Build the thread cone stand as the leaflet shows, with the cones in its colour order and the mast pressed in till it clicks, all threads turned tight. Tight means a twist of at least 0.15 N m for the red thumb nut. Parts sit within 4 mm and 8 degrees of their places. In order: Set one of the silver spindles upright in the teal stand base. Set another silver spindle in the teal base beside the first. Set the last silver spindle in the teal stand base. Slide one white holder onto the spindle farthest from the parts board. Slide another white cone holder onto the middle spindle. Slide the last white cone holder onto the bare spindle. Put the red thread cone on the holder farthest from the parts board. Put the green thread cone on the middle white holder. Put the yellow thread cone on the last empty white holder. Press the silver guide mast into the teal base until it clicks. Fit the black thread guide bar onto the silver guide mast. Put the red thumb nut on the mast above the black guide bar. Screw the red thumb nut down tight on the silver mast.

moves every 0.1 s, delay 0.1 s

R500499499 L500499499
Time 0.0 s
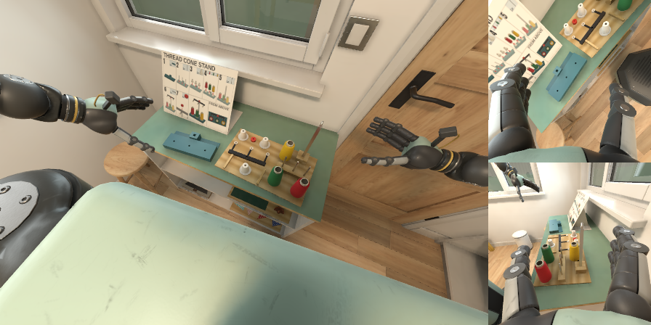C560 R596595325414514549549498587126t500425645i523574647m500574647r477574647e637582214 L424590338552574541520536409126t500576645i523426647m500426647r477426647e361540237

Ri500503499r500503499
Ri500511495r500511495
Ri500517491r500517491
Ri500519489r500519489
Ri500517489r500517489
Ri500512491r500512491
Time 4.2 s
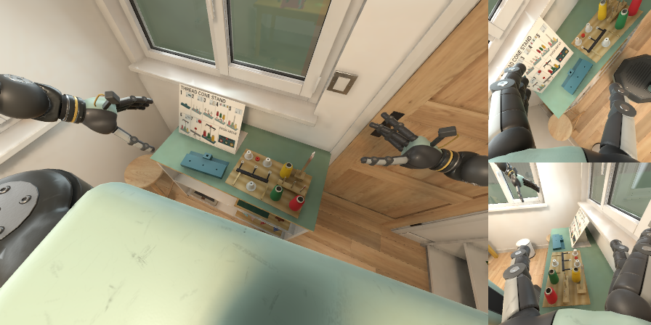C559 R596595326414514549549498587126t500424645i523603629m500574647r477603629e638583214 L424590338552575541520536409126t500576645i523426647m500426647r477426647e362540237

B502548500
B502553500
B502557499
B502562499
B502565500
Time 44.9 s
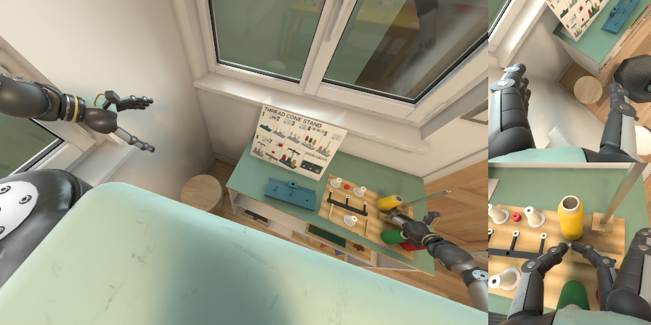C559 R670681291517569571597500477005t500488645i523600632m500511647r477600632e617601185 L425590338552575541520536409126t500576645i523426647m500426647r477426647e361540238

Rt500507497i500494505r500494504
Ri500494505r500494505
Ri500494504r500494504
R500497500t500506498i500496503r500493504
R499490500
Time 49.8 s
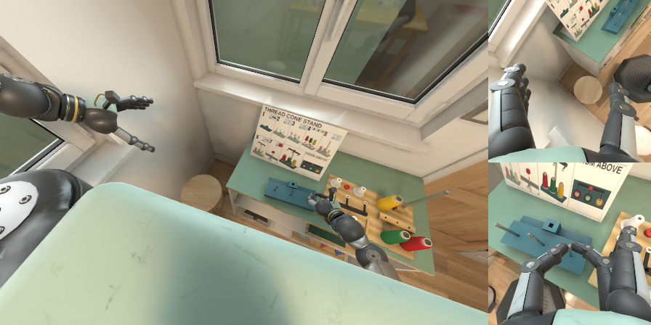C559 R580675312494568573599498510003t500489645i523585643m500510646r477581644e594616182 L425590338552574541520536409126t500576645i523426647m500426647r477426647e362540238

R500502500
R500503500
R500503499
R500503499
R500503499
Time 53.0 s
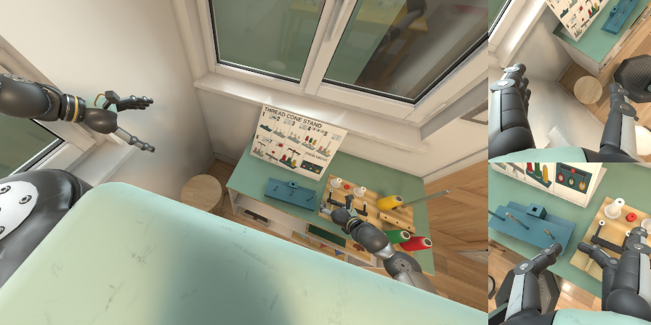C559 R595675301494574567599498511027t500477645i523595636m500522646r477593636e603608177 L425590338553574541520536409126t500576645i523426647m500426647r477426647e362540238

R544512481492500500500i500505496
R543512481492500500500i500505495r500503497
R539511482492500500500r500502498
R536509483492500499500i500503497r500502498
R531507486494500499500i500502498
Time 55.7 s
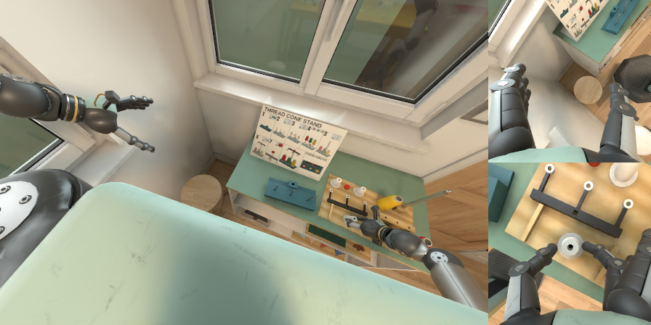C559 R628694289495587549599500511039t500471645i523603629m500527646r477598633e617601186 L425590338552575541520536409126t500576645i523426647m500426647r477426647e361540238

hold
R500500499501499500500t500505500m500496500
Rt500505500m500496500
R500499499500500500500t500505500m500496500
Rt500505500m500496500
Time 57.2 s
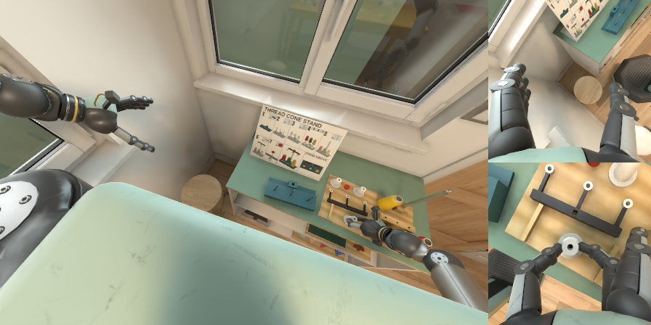C559 R628694289495587549599500511022t500481645i523592638m500520646r477589639e617601185 L425590338552575541520536409126t500576645i523426647m500426647r477426647e361540238

R500498500i500497502r500493504
R500490500i500497502r500493503
R498482501500499500500i500499501r500497502e508489497
R488479505500495500500i500499500r500497501
R476478510500491500500r500497501
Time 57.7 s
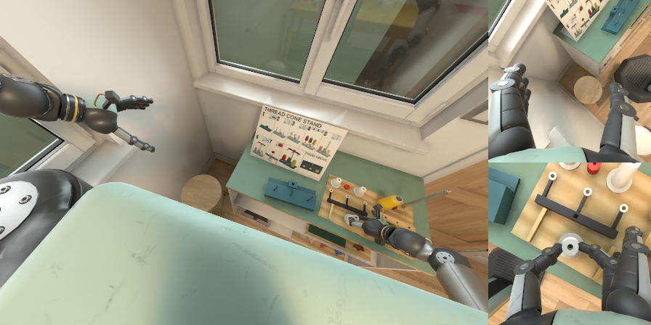C559 R627689289494587549599500513022t500481645i523589640m500520646r477582644e618599185 L425590338552575541520536409126t500576645i523426647m500426647r477426647e361540238

R466478514500487500500i500500499r500498501
R461478516500485500500r500498501
R459476517500484500500
R458475517500484500500
R458475517500484500500
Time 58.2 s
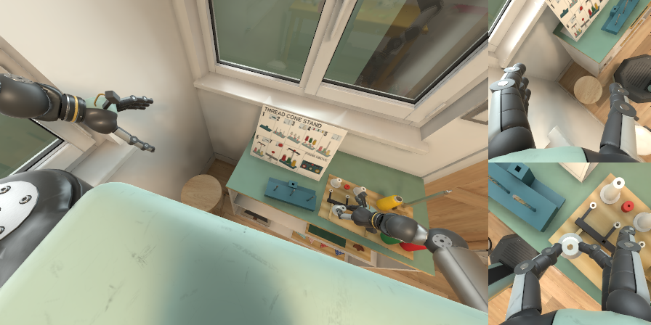C559 R607677298482587546593499538022t500481645i523584643m500520646r477578645e622598190 L425590338552575541520536409126t500576645i523426647m500426647r477426647e361540238

R459475517500484501500
R459475517500484501500
R459476517500484500500
R456478518500484500500
R455482519500483501500e502503547
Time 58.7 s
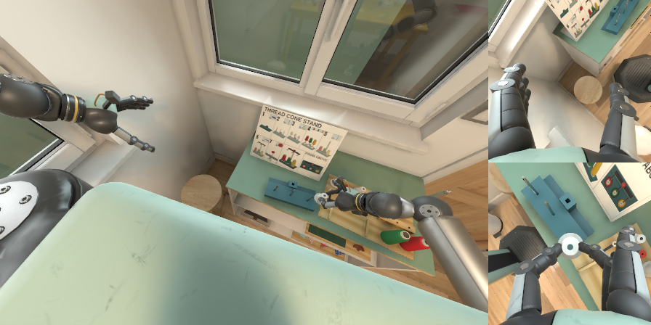C559 R584663307469587539577499564022t500481645i523584643m500520646r477578645e623602206 L425590338552575541520536409126t500576645i523426647m500426647r477426647e361540238

R454489519500482501500e506495550
R455496518499483500500e502495550
R456504518500483500500e495498548
R459509517500484501500e490501542
R466512513500487501500e486506533
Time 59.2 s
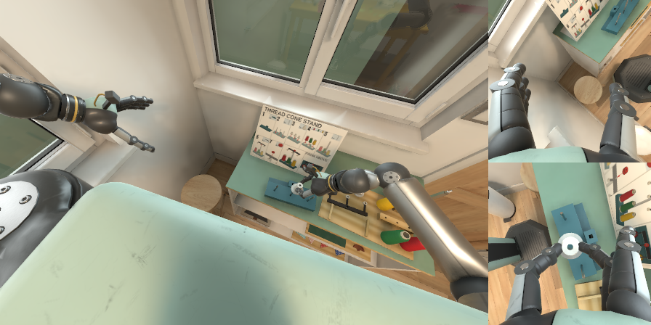C560 R559662317459587526553500585022t500481645i523584643m500520646r477578645e623602231 L425590338552575541520536409126t500576645i523426647m500426647r477426647e361540237

R475512509500491500500
R483509506500494500500
R489506503501496501500
R496502501
hold
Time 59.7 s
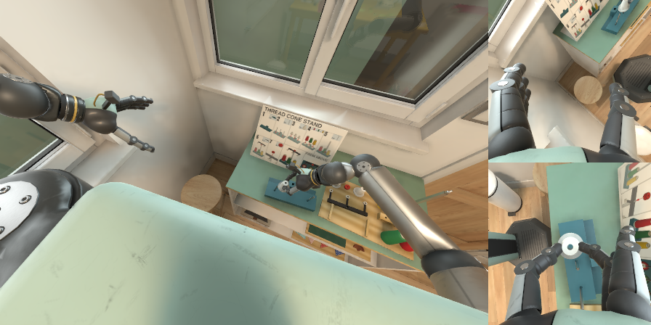C560 R548667322455587520541500591022t500481645i523584643m500520646r477578645e617605243 L425590338552575541520536409126t500576645i523426647m500426647r477426647e362540237

R501499499500500500500
hold
hold
R494500503500500499500
R487501506501500498500
R486503506
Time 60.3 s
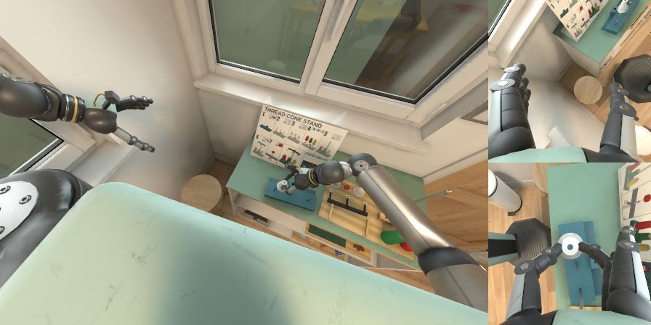C560 R546667323455587520540499591022t500481645i523584643m500520646r477578645e616606245 L424590338552575541520536409126t500576645i523426647m500426647r477426647e361540237

R490503503500500499500
R495501501
hold
hold
hold
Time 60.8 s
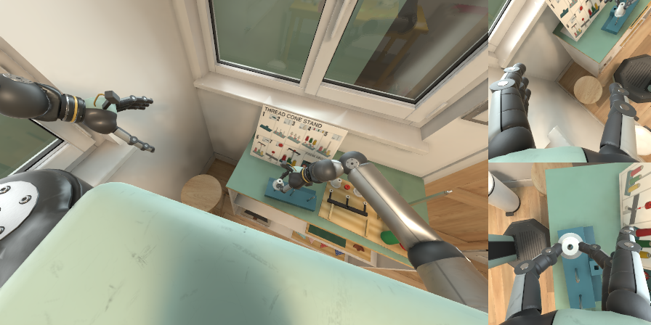C560 R543668325457588520540499591022t500481645i523584643m500520646r477578645e613607248 L425590338552575541520536409126t500576645i523426647m500426647r477426647e362540237

R501500499
R501501499
R501502498
R500503498
R501503499
R501502499501500500500
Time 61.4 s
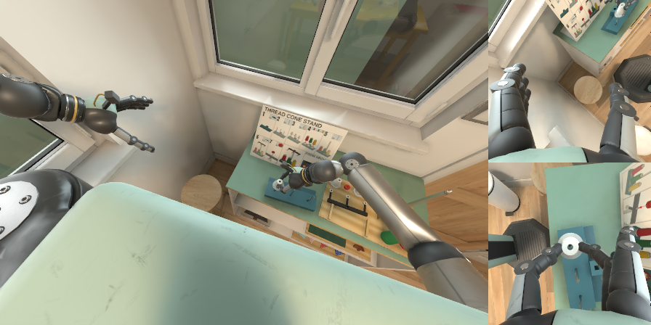C560 R543669324457588520540499592022t500481645i523584643m500520646r477578645e612608247 L425590338552574541520536409126t500576645i523426647m500426647r477426647e362540237

R500502499
R500504499
R501504499
R501502499
hold
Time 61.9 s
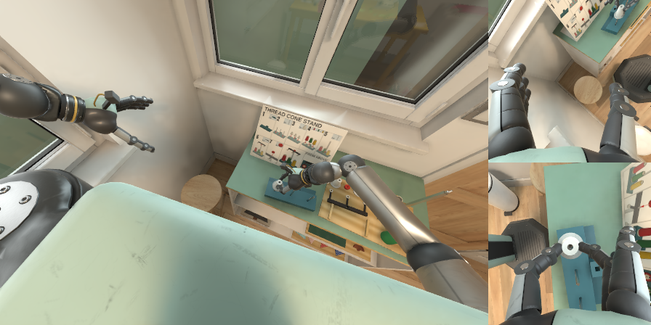C560 R543671325457588521540498592022t500481645i523584643m500520646r477578645e612608247 L425590338552574541520536409126t500576645i523426647m500426647r477426647e362540237

hold
R500506499
R500513499
R499519500
R499522500
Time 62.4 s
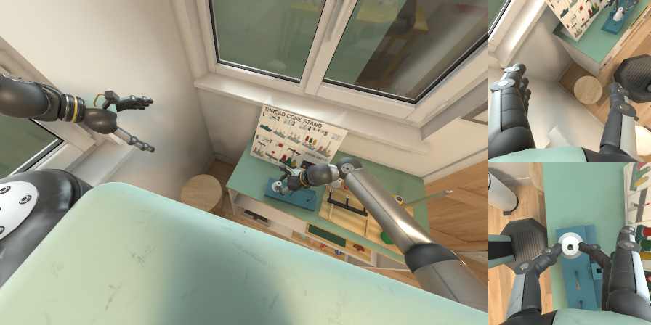C560 R543676325457588521540498592022t500481645i523584643m500520646r477578645e611609246 L425590338552574541520536409126t500576645i523426647m500426647r477426647e362540237

R499524500
R500523500
R500518500
R500513499500500500500
R500507499
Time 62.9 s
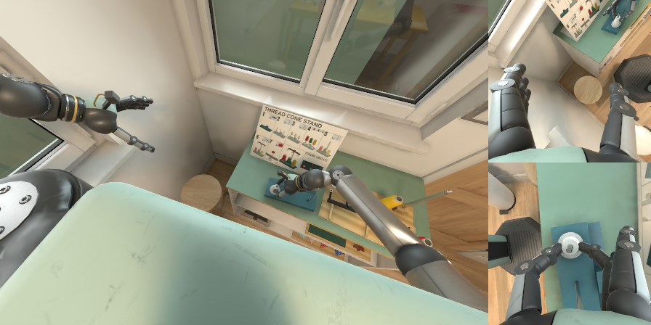C560 R542688325457588521540498592022t500481645i523584643m500520646r477578645e608612245 L425590338552575541520536409126t500576645i523426647m500426647r477426647e362540237

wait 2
Rt500507498i500504497m500489497
Rt500502499i500501499m500496499
R501499499t500499500i500501500m500501500
R501497499
R503491498t500499500
R506484498t500499500m500501500
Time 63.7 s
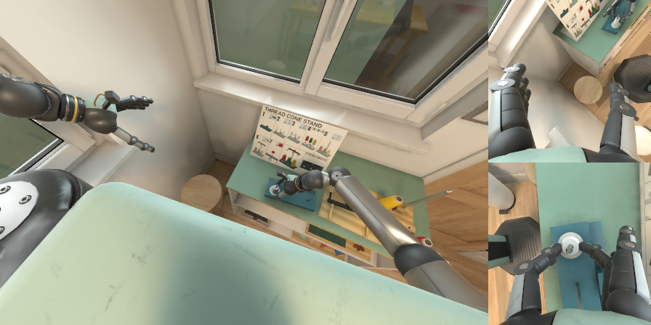C560 R542688325457588521540498592025t500479645i523583644m500522646r477578645e607613245 L425590338552575541520536409126t500576645i523426647m500426647r477426647e362540237

R512477498500501500500t500495500i500504498m500503500r500505498
R518471499500503500500t500492500i500508495m500506500r500511494
R527468500500506500500i500509494m500505500r500514492
R535469502500508501500i500512491m500503500r500513492
R542474504500510501500i500509493r500513491
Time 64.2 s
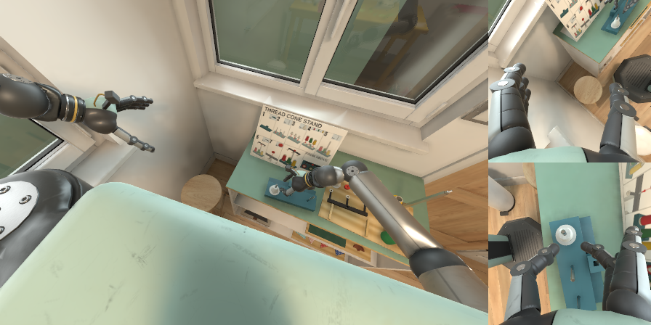C560 R552674325458588524546498589037t500473645i523591639m500527646r477589640e616607242 L425590338553574541520536409126t500576645i523426647m500426647r477426647e362540237

R546481505500511500500i500505496r500511492
R547492505500511501500i500504497r500508493e517485488
R549501505500512501500i500504497
R549508505500512500500r500502498
R548513505500512500500i500504496r500502498
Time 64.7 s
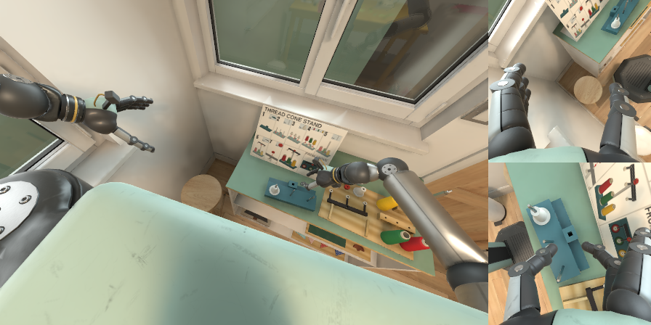C560 R575668328463587531563499578039t500471645i523598633m500527646r477599632e624601236 L424590338552574541520536409126t500576645i523426647m500426647r477426647e362540237

R547516504500512501500
R548517504500512501500i500504496
R548516505500512500500i500502498
R547515505500512500500r500503498
R545514504501511500500
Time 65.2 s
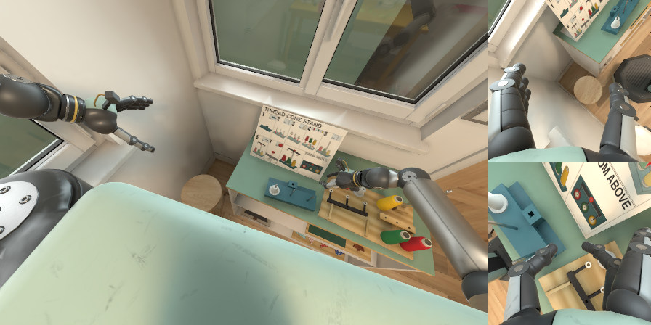C560 R602676332470587539579500562039t500471645i523598633m500527646r477598633e626599232 L424590338552575541520536409126t500576645i523426647m500426647r477426647e361540237

R542513504501510500500i500505496r500504496
R535511503500509500500r500503497
R528507503500507500500
R519504502500505499500
R512503501500504499500i500502498
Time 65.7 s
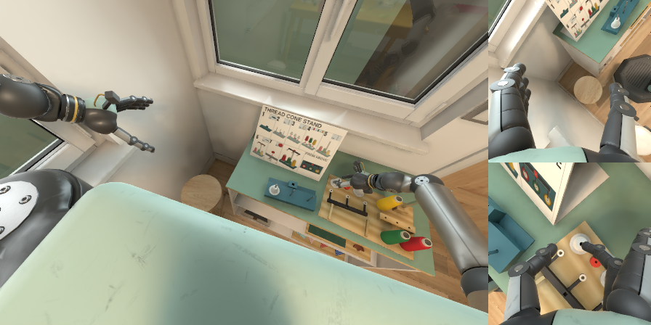C560 R623683334476587544588500547039t500471645i523601631m500527646r477602630e626599233 L424590338552575541520536409126t500576645i523426647m500426647r477426647e361540237

R506501500
hold
Ri500502498
Ri500503497
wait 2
R501507500
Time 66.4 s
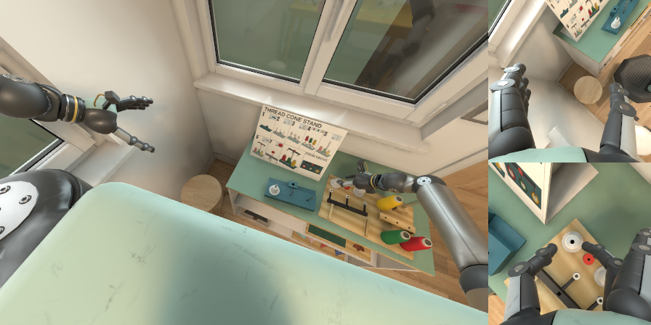C560 R626684335478587544590500544039t500471645i523601631m500527646r477602629e626599234 L424590338552575541520536409126t500576645i523426647m500426647r477426647e361540237

R502514502500500501500
R500516504
R499516505501500500500
R498513503
R498508501
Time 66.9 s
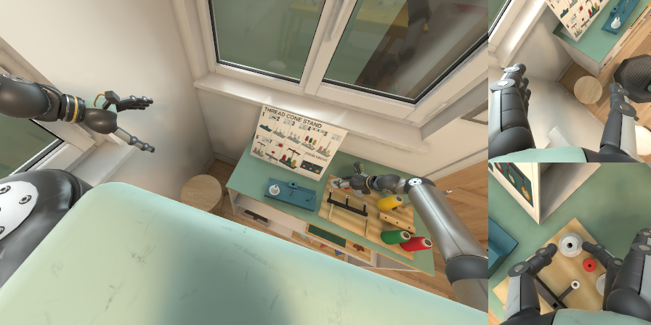C560 R627692337478587545590500544039t500471645i523601631m500527646r477602629e623601238 L424590338552575541520536409126t500576645i523426647m500426647r477426647e361540237

R500503500
hold
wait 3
R499499499
hold
hold
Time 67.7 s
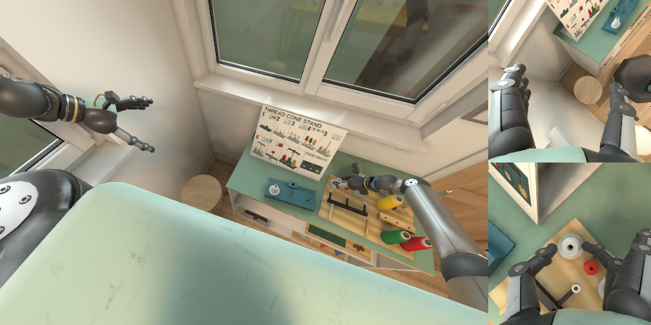C560 R626693337478587545590500544039t500471645i523601631m500527646r477602629e622602239 L424590338552575541520536409126t500576645i523426647m500426647r477426647e361540237

hold
Rt500503500i500502498m500497500
Rt500505500m500495500
hold
Rt500505500m500496500
Rt500505500m500496500
Rm500496500
Rt500504500m500496500
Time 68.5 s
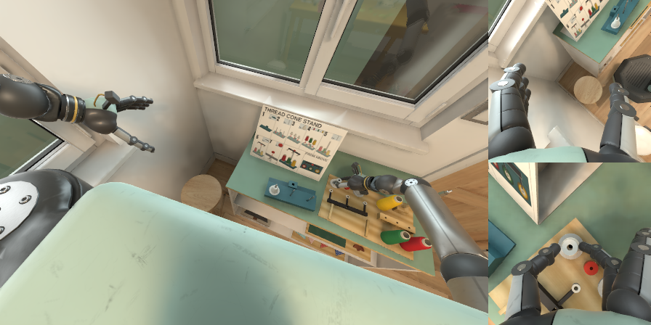C560 R626693337478587545590500544027t500477645i523600632m500522646r477602629e622602239 L424590338552575541520536409126t500576645i523426647m500426647r477426647e361540237

Rt500501500m500498500
Rt500504499i500501499m500493498r500498502
Rt500508497i500498502m500487495r500494505
Rt500509497i500495504m500485495
Rt500510497i500493505r500494505
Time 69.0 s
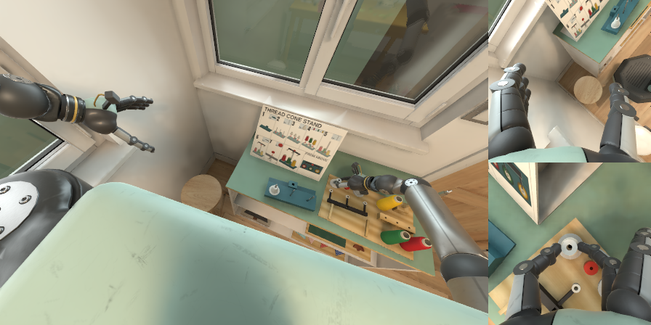C560 R626693337478587545590500544022t500479645i523597634m500519646r477598633e622602239 L424590338552575541520536409126t500576645i523426647m500426647r477426647e361540237

Ri500493505m500486495r500494505
Ri500493505r500493505
Ri500493504r500493505
Ri500494504r500493504
Rr500493504
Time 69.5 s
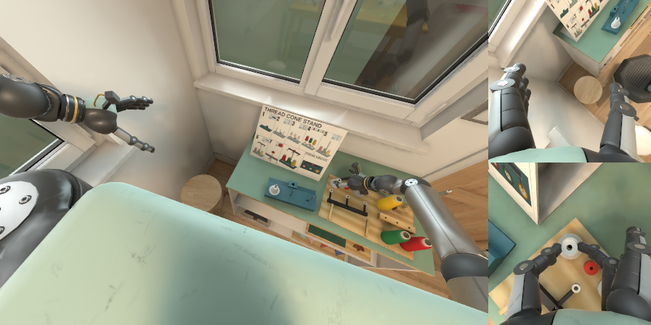C560 R626693337478587545590500544022t500479645i523587641m500519646r477590639e622602239 L424590338552575541520536409126t500576645i523426647m500426647r477426647e361540237

R500498499i500496502r500494504
R500489499i500498501r500494503
R498479498500499500500
R487474494500496500500i500498501r500498501e511491489
R474472489500492500500r500497501
